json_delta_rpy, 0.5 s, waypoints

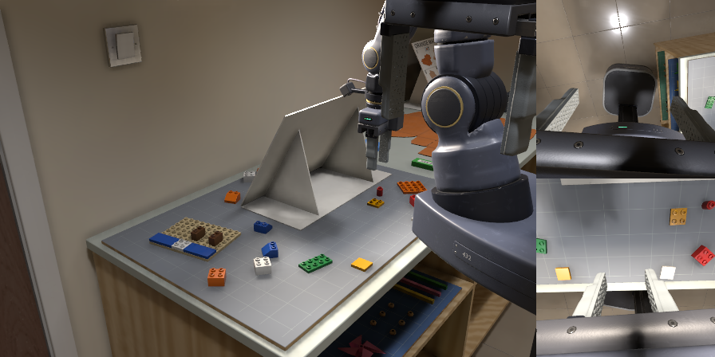R 55 -399 175, 1 0 -100, -95 -31 -1, 45. L 468 73 454, 0 0 -100, 0 -100 0, 110. Base. Camera 812 327 577, -50 -77 -39, -83 56 -3

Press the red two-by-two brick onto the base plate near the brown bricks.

{"right": {"position": {"x": -122.1, "y": -9.6, "z": -62.8}, "rotation": {"roll": -0.1, "pitch": 0.4, "yaw": -31.6}}, "left": {"position": {"x": -0.1, "y": -0.7, "z": 0.1}, "rotation": {"roll": 0.1, "pitch": -0.1, "yaw": 0.0}}}
